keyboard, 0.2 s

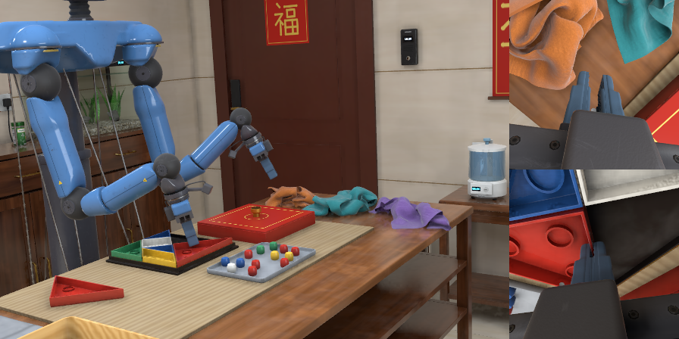R -206 520 1831, 24 97 4, -17 1 98, 3. L 36 434 2312, 44 90 1, -2 2 -100, 13. Base. Camera 1386, -1 18 98, 100 6 0

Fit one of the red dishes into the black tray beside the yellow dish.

R> a1 f2 z15
